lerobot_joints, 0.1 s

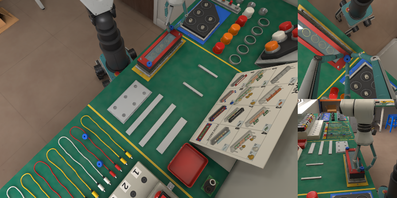R joints 143 -24 -119 97 -40 48 148, 270 261 864, 0 0 -100, -51 86 0, 29, tips 0 -21 200, 18 10 200, -18 10 200. Torso joints 254. Base. Camera 757 -139 1483, -31 17 -93, 50 87 -1
{"j1.pos": 142.8, "j2.pos": -23.7, "j3.pos": -118.8, "j4.pos": 97.3, "j5.pos": -39.6, "j6.pos": 48.3, "j7.pos": 147.9, "grip.pos": 17, "thumb_x.pos": 0.0, "thumb_y.pos": -21.3, "thumb_z.pos": 199.6, "index_x.pos": 17.8, "index_y.pos": 10.3, "index_z.pos": 199.5, "middle_x.pos": -17.9, "middle_y.pos": 10.4, "middle_z.pos": 199.6, "t1.pos": 254.4, "forward.pos": 0.0, "left.pos": 0.0, "turn_left.pos": 0.0}

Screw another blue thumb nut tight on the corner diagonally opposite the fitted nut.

{"j1.pos": 142.4, "j2.pos": -23.6, "j3.pos": -118.4, "j4.pos": 97.3, "j5.pos": -40.6, "j6.pos": 48.5, "j7.pos": 145.6, "grip.pos": 18, "thumb_x.pos": 0.0, "thumb_y.pos": -22.6, "thumb_z.pos": 199.6, "index_x.pos": 19.1, "index_y.pos": 11.2, "index_z.pos": 199.5, "middle_x.pos": -19.5, "middle_y.pos": 11.1, "middle_z.pos": 199.6, "t1.pos": 254.4, "forward.pos": 0.1, "left.pos": 0.2, "turn_left.pos": 0.0}
